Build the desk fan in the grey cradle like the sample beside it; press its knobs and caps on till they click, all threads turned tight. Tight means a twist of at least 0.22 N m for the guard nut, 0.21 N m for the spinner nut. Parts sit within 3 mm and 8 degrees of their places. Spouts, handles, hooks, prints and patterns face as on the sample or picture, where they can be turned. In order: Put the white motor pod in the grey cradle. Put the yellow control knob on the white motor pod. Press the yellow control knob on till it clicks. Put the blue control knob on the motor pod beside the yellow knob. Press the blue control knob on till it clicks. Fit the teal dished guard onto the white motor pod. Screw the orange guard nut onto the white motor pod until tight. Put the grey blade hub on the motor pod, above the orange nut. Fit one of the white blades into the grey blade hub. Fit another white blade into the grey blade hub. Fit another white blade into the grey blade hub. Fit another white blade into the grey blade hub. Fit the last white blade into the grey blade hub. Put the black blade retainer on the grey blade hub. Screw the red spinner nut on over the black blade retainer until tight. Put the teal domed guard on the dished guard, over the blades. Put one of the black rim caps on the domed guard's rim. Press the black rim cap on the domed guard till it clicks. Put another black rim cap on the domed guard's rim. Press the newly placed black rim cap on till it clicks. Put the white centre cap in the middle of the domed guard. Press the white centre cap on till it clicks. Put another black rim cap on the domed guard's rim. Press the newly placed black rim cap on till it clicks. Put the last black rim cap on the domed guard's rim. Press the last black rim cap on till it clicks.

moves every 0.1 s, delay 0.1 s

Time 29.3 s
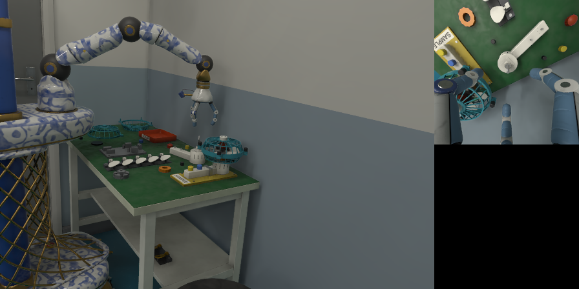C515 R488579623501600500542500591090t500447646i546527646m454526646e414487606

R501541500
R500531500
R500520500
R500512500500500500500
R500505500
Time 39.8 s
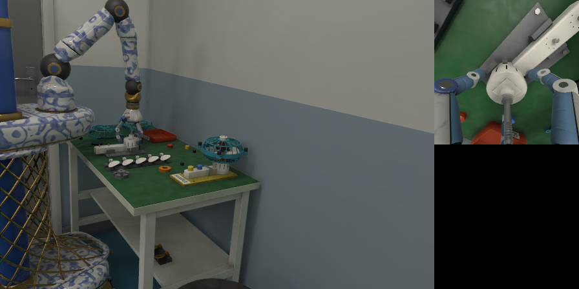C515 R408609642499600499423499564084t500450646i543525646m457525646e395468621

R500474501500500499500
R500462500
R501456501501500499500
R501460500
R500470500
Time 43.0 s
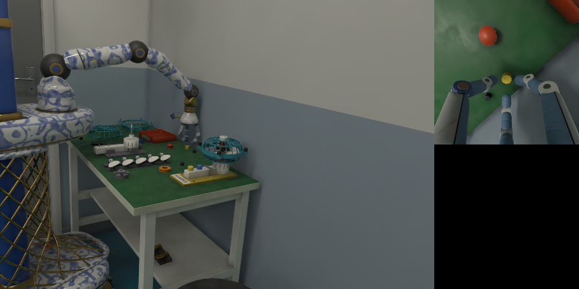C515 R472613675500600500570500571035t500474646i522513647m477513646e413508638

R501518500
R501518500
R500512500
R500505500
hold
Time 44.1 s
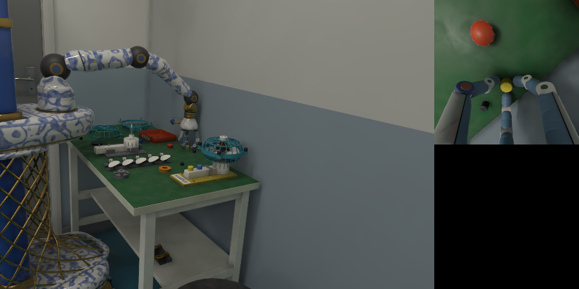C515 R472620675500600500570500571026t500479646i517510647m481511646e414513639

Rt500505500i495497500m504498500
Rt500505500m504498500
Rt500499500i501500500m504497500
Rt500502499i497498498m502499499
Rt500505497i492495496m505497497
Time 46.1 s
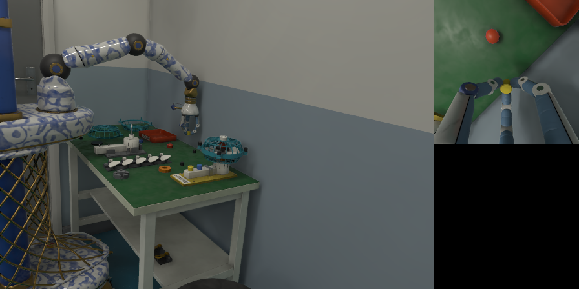C515 R472601675500600501570500571017t500483646i513508647m485509646e411500637

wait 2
B500506500
B501517500
B502529500
B502538500
B502545500
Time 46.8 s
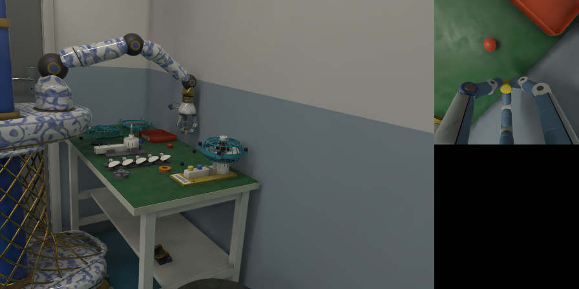C515 R467601679500600501570500571017t500483646i513508647m485509646e405500641

B503551500
B503554500
B503554500
B503550500
B503544500
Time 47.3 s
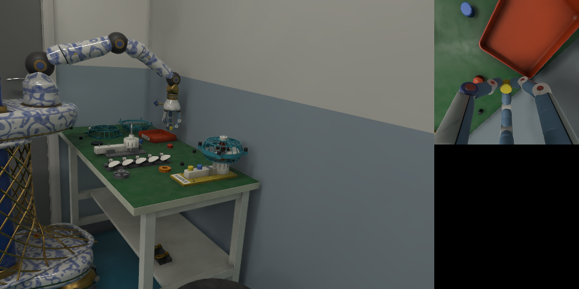C515 R445601696500600500570500571017t500483646i513508647m485509646e383500658

B502537500
B502527500
B501516500
hold
hold
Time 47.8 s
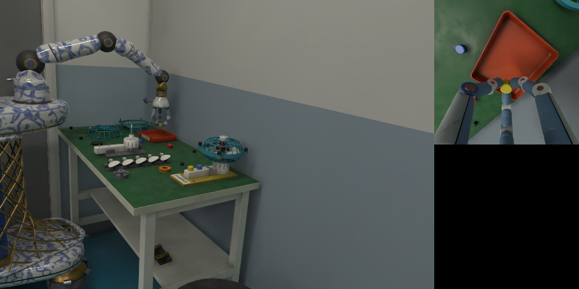C515 R430601707500600500570500571017t500483646i513508647m485509646e369500669

hold
hold
R496496492
R493492483500501500500
R489487472500502500500
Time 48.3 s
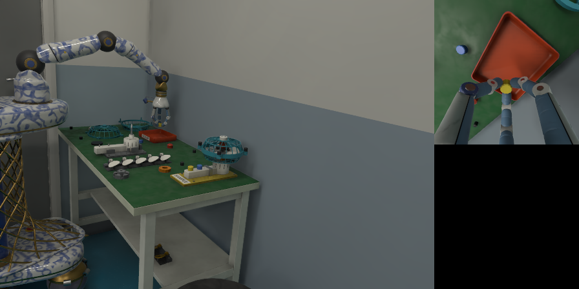C515 R430600705500600500570500571017t500483646i513508647m485509646e368496667

R484483462500502500500
R479480456500502500500t500507497i492494495m508495496
R476478452500502501500t500508497i491493495m509494495
R475478451499503501500t500509496i490493494m510493494
R475478451499503501500
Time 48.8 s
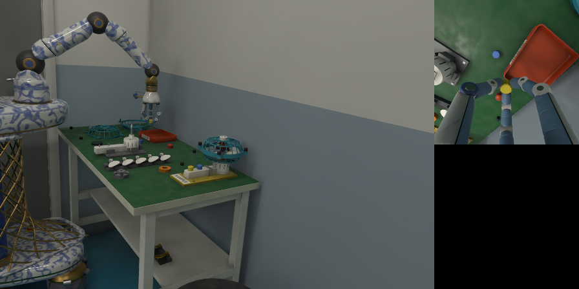C515 R419591683501600501573499568017t500483647i513507646m485508646e359474654

R474479452499503501500m510494495
R474480451499503501500
R473483451499503501500
R471488451500503501500
R470499452500503501500
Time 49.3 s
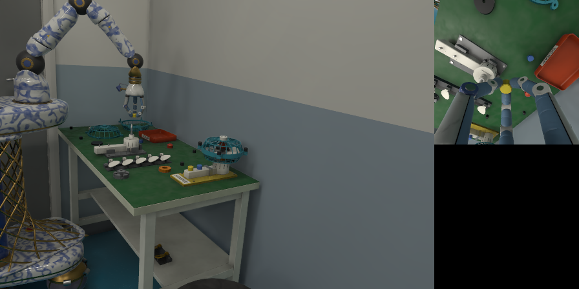C515 R405581659501600500577499564016t500483647i513507646m485508646e348461643

R471511453499502501500
R473523457499502501500
R475531460499502501500
R475535463500502501500
R476535466500502500500
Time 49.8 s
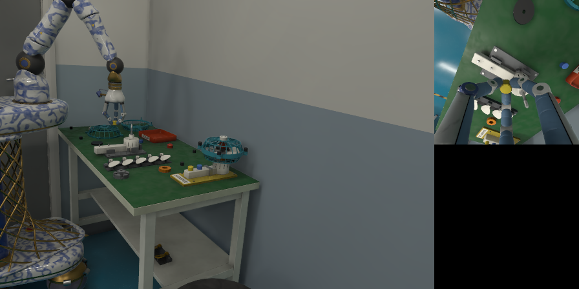C515 R389589635500600500579500561016t500483647i513507646m485508646e344458633

R480530472
R485523479499501500500
R490515485
R494509491t500508496i492495496m508495496
R497504496t500507497i494496497m506496497
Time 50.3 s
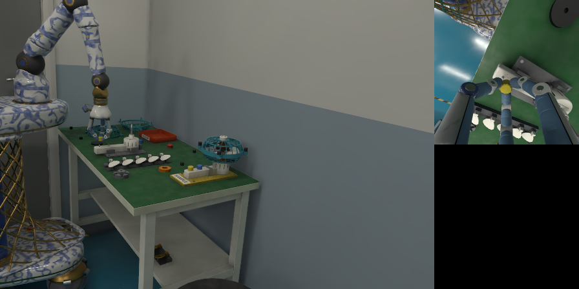C515 R378604620500600500581500559016t500483647i513507646m485508646e353464623

hold
hold
Ri493495497
hold
hold
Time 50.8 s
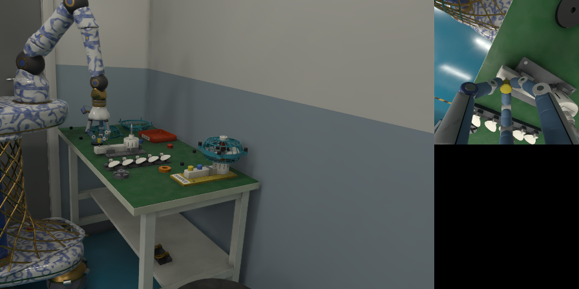C515 R378605620500600500581500559017t500483646i514508647m485509646e353465623

R500501500
R500503500
R501504500
R500504500
R500505500
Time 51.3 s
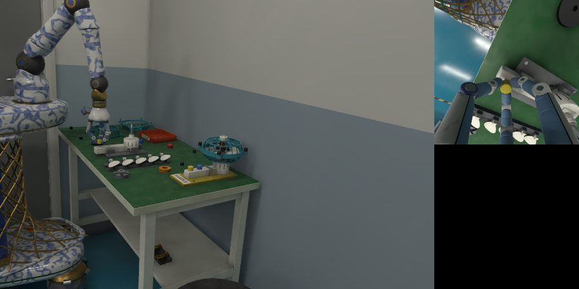C515 R378607620500600500581500559017t500483646i514508647m485509646e354466623

R500505500
R500504500
R500504500
R500504500
R500505500
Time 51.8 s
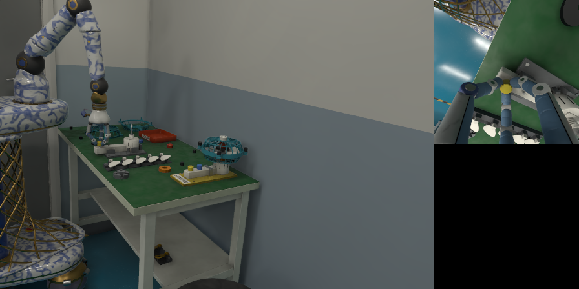C515 R378609620500600500581500559017t500483646i514508647m485509646e356467623

R500505500
R500504500
R500503500
R500500500t500508496i491494495m508495496
hold
R500500500
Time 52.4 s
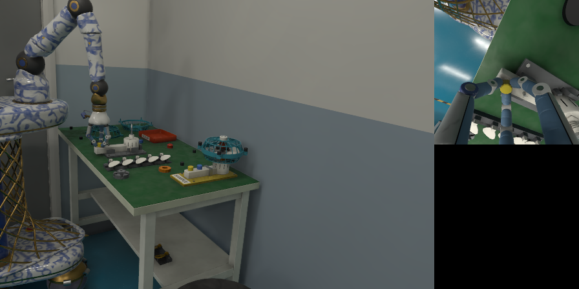C515 R378611620500600500581500559016t500484646i513507647m485508646e357469622

hold
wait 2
Rt500505498i494496497m505497498
Rt500501500i499499500m501499500
Rt500499500i501500500m499500500
Rt500499500i501501500m499501500
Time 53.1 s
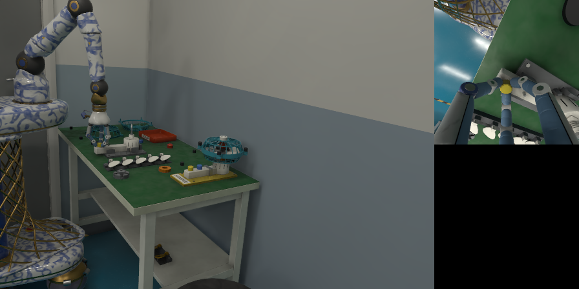C515 R378610620500600500581500559019t500482647i515508647m484509646e357469622

Rt500498499i502501499m498501499
Rt500498500m498501500
Rt500497500i502501500m498501500
Rt500498500i503502500
R500497500
R500492500
R500489500
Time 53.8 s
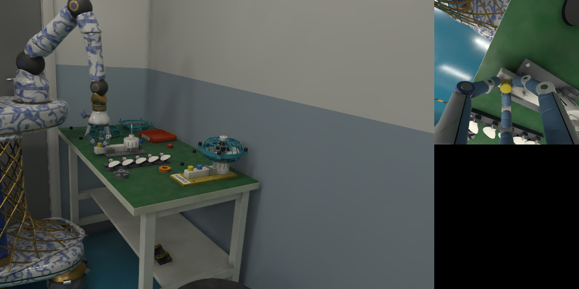C515 R378609620500600500581500559026t500479646i518510646m481510646e356467623

R500489500
R500491500
hold
Rt500499500
hold
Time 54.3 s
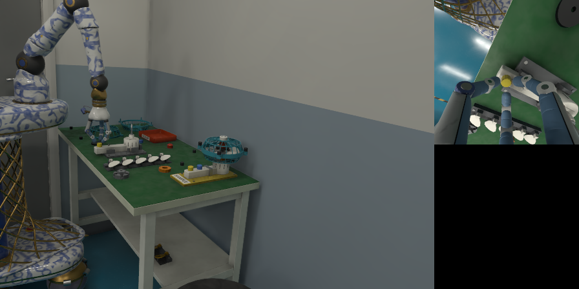C515 R378605620500600500581500559027t500478646i519511646m481511646e353465623

hold
Rt500504500i497498500m503499500
R500501500501500500500i496498500
Rt500504500m503498500
R500501499t500504500i496498500m503498500
Rt500504500i496498500m503498500
R500501500t500504500i496498500m503498500
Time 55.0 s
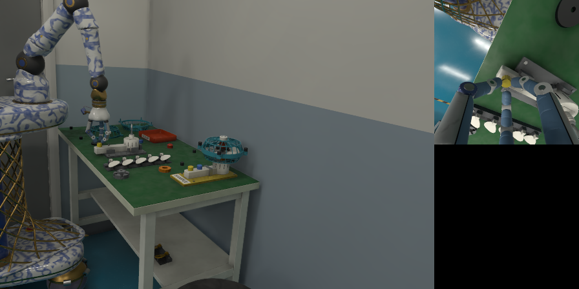C515 R378606620500600501581499559017t500484646i514508646m485509646e353465622

Rt500504500i496498500m503498500
R500501500t500504500i496498500m504498500
R500502500t500504500i496497500
R500503500t500504500i496497500m504498500
R501503500t500504500i499500500m499500500
